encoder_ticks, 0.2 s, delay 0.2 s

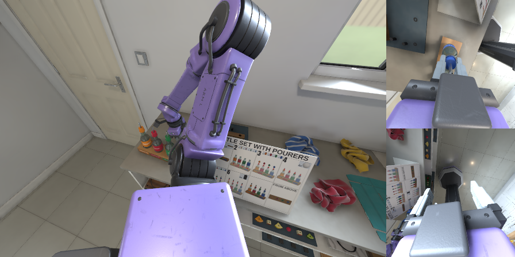R joints 143 19 59 83 104 110 -166, 483 -73 433, 0 0 -100, 0 -100 0, 94. L joints 159 17 -104 141 64 -56 -151, 41 489 193, 20 -7 -98, -34 -94 0, 25. Torso joints 826. Base. Head 85 46. Camera 57 81 703, 6 70 -72, 100 -9 0
3671,2264,2722,2990,3227,3301,164,94,3860,2241,864,3653,2772,1414,328,25,826,0,0,2048,3014,2569

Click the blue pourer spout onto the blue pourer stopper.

3671,2258,2723,2986,3228,3302,165,94,3848,2277,879,3648,2811,1426,291,0,825,0,0,2048,3013,2568
